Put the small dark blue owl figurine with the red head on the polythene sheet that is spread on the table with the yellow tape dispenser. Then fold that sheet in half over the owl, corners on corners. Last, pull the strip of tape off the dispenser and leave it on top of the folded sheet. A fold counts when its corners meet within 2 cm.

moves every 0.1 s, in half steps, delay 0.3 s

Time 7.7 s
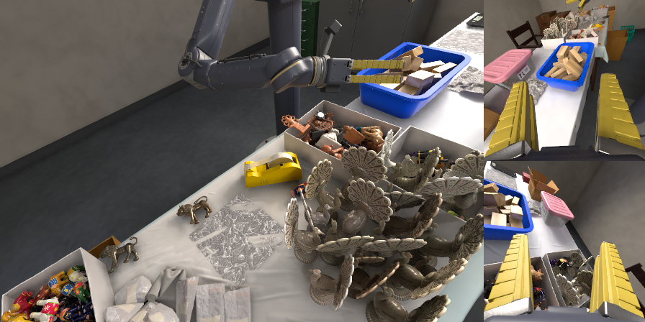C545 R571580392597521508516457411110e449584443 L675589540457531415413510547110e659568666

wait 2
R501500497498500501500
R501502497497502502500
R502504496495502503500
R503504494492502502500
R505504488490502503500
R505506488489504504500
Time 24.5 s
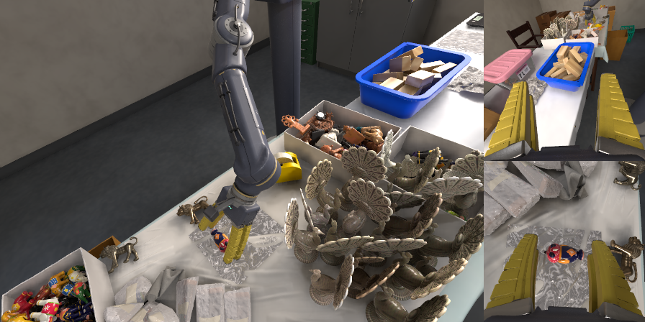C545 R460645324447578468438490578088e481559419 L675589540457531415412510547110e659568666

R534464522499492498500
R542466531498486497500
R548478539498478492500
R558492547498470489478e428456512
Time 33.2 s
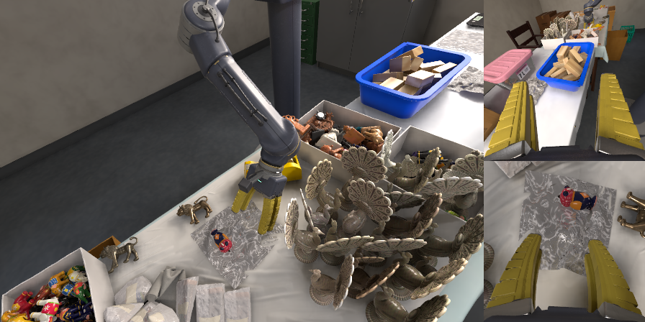C545 R482647340459582460430500572074e464548419 L675589540457531415412510547110e659568666

hold
R501504502
hold
R501502502
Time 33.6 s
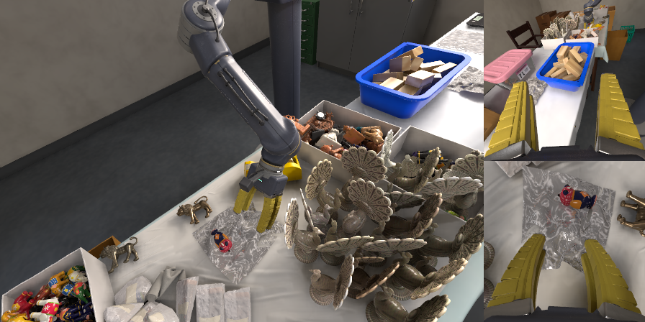C545 R482647340459582460430500571063e464548419 L675589540457531415412510547110e659568666

hold
hold
hold
R503496501500498500500
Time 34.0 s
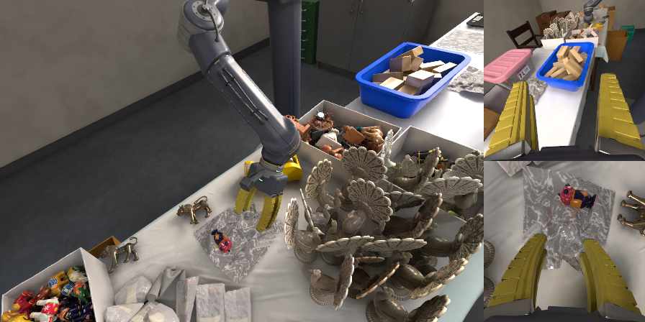C545 R482647340459582460430500571063e464547419 L675589540457531415412510547110e659568666

R503488501501494502500
R504476500503484505500
R506472499506476506500
R506476499506470506500
R506484499504466507500
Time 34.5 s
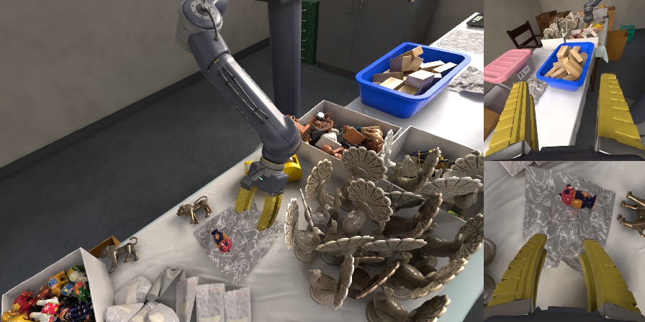C545 R483646340459582459428499570062e463547419 L675589540457531415412510547110e659568666

R508490498503464505500
R508494498503464505500
R506496499504464507500
R506496499504466507500
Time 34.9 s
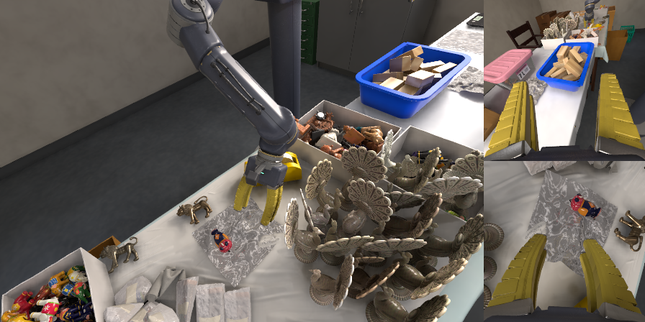C545 R484641340465581454415493553062e458542419 L675589540457531415413510547110e659568666

R507496500503466505500
R507498500501464506500
R506498499501464506500e482488506
R507498500501464506500e484486505
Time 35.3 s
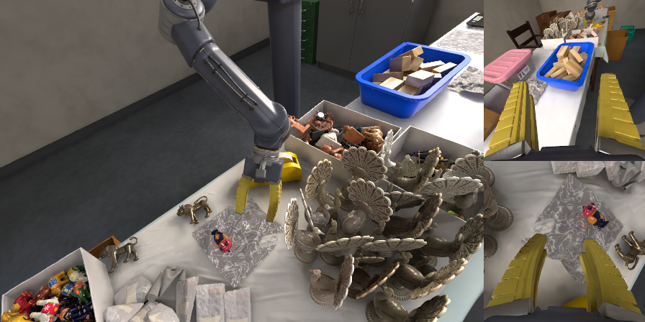C545 R486640340474581448405488528062e453540421 L675589540457531415412510547110e659568666

R507498500501464506500
R505500501501464506500
R508500502502464503500
R508500502500466504500
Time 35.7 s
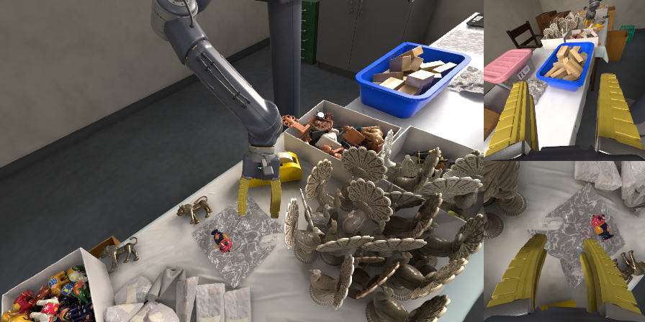C545 R487639340485581443402483501062e449538422 L675589540457531415412510547110e659568666

R505502501500466504500
R508502502500464504500
R506502503500464504500
R506502503499464505497
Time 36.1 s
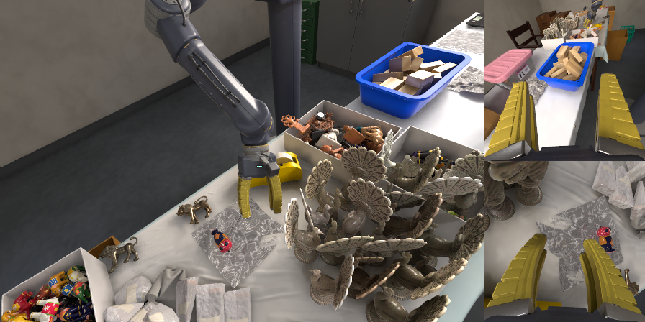C545 R489639340497581441406478475062e445537424 L675589540457531415412510547110e659568666

R505502501499466505500
R506500503500468504500
R505500501502476503500
R503500501501486502500e504490495
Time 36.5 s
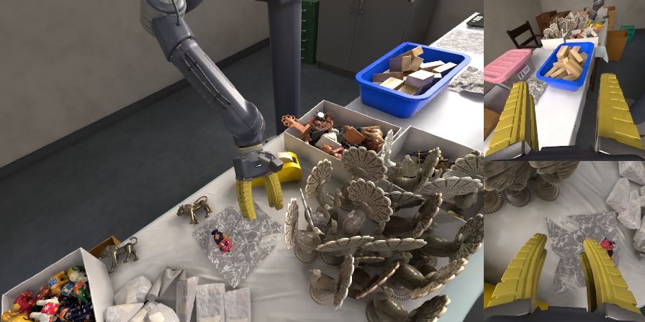C545 R491640341509581442417475451062e442536425 L675589540457531415412510547110e659568666

R503502501500494500500
hold
hold
hold
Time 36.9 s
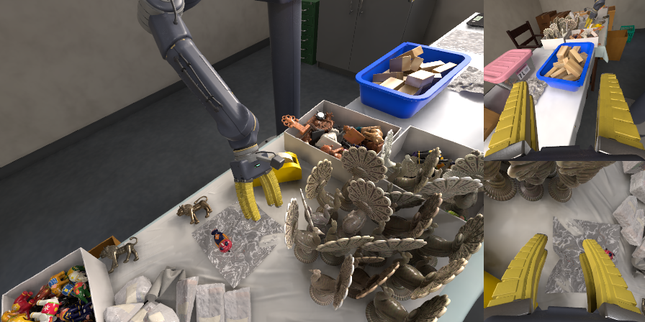C545 R491640341517582445427473437060e442534425 L675589540457531415412510547110e659568666

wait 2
R496504500
R492508502500500500495
R487516501
R484522500500500500480
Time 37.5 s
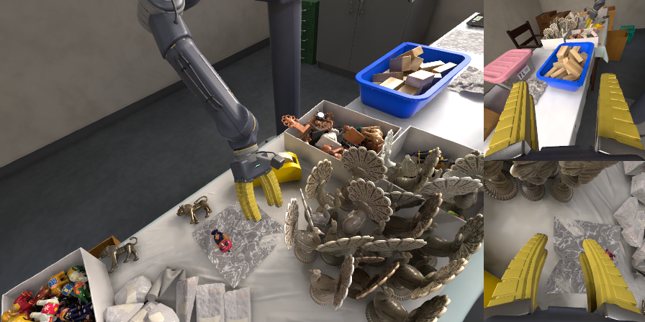C545 R492640341518581445428473436060e442534425 L675589540457531415412510547110e659568666

R482520497
R483514494502500499470
R487510494504500495500
R494508494508500493473
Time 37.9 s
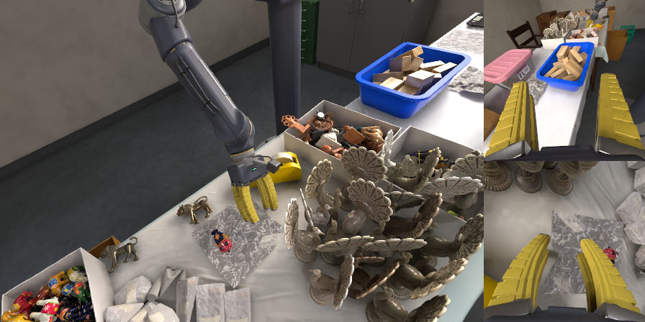C545 R489644341518582445428473436046e442536425 L675589540457531415412510547110e659568666

R499506498508500490500e512494493
R503504501510500489493e510496494
R501504502508500490500
R504502500505500492500
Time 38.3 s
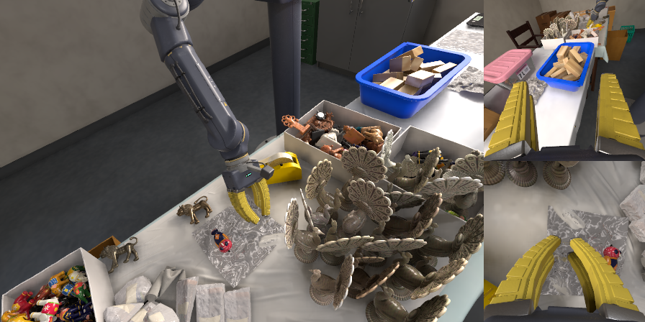C545 R486646340521583448427478435008e444536424 L675589540457531415412510547110e659568666

hold
hold
hold
R502498503
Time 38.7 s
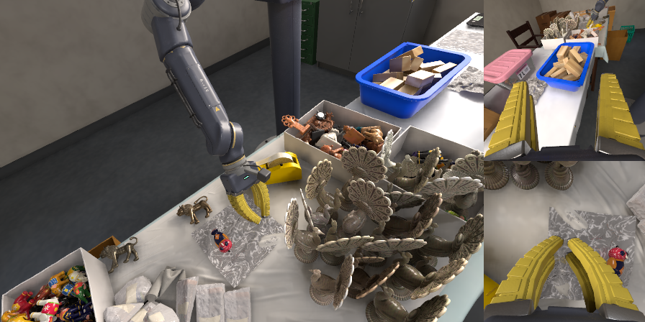C545 R487647340526584452426486434006e445536424 L675589540457531415413510547110e659568666

R505496509498500501500e495496503
R511494514498500504500e489496504
R517494520498500504500e485500509
R522494522e481506511
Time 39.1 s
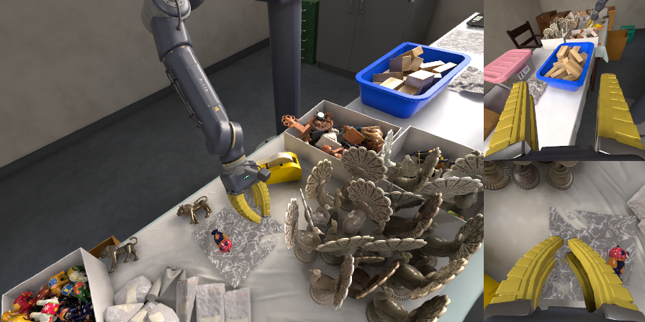C545 R487647341526584452426486434006e445536424 L675589540457531415412510547110e659568666

R522494522498500501500
R524494521
R524496521500500500493
R518496515
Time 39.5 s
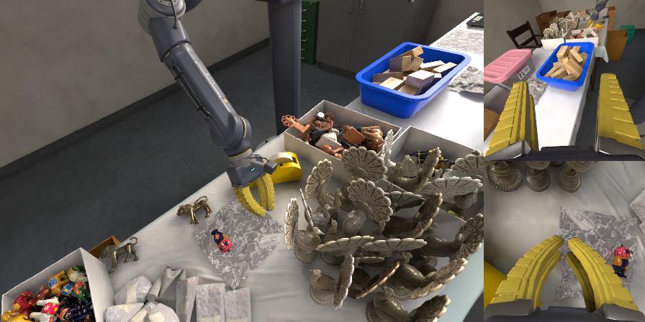C545 R491645345524584451426483435006e441536425 L675589540457531415413510547110e659568666

R511498510
R506500506
hold
hold
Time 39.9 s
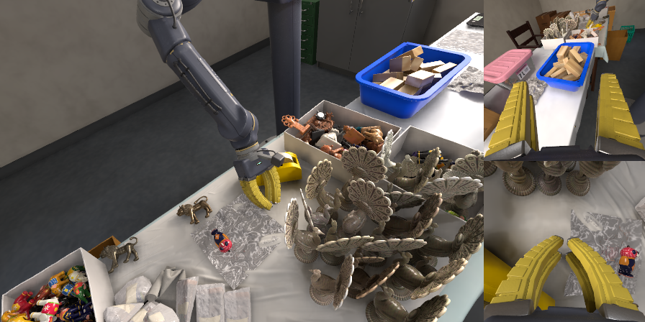C545 R495644349524584451426483435006e439537427 L675589540457531415412510547110e659568666

hold
hold
hold
hold
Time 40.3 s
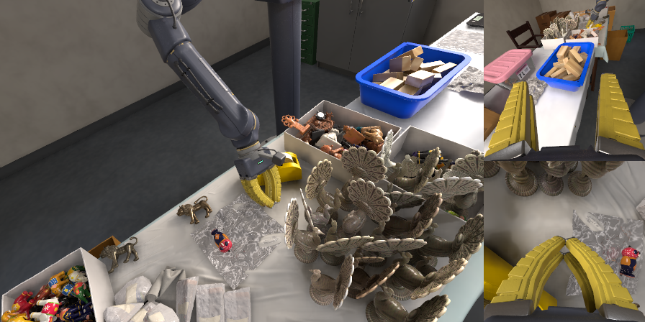C545 R496644349524584451426483435000e439537427 L675589540457531415412510547110e659568666

R499496498498500501510
R501488497498500504512
R499480494494500506500
R497476490493500509527
R491484489493500509500
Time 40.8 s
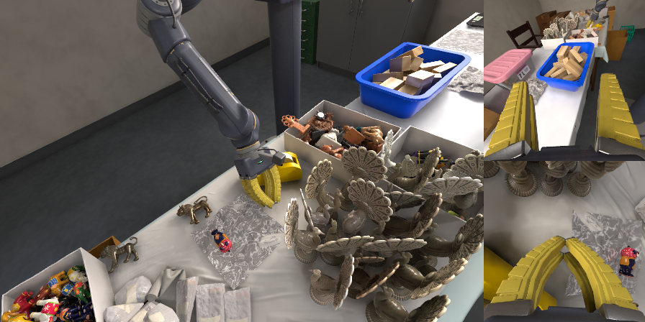C545 R495644349524583450426482435000e439537427 L675589540457531415412510547110e659568666

R487492487496500505519
R485500486497500502500
R485502486497500502516
R487504489
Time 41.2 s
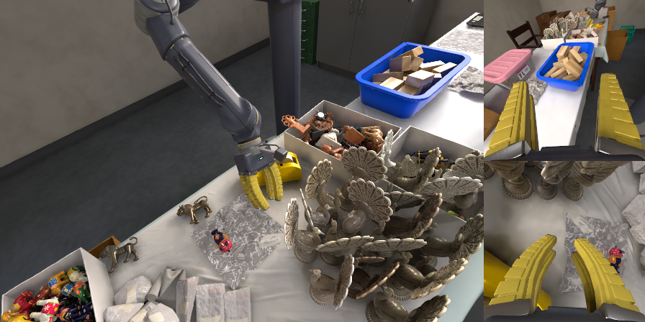C545 R494640347519582446427475436034e438536427 L675589540457531415412510547110e659568666

R487502489499500503506
R490502492
R497502495
hold
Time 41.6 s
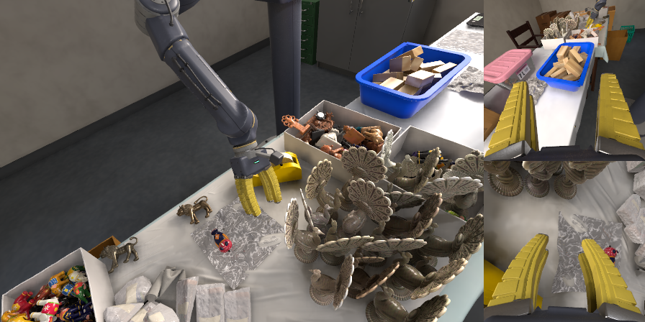C545 R491640344518582445428473436060e438536427 L675589540457531415412510547110e659568666

R499500498
hold
hold
R497502499502500496505
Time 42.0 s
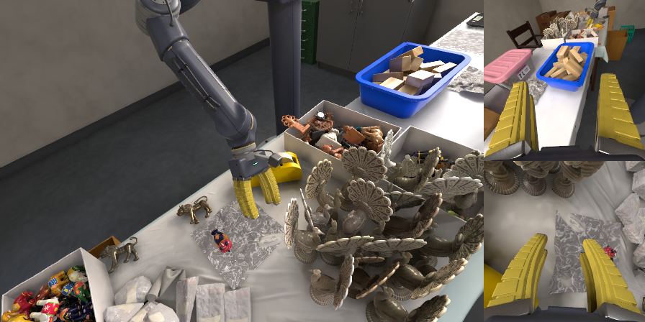C545 R490641343517582445428473436061e439536427 L675589540457531415412510547110e659568666

R495502496507500491522
R494504494510500489500
R495502491512500488500
R495504491512500488500
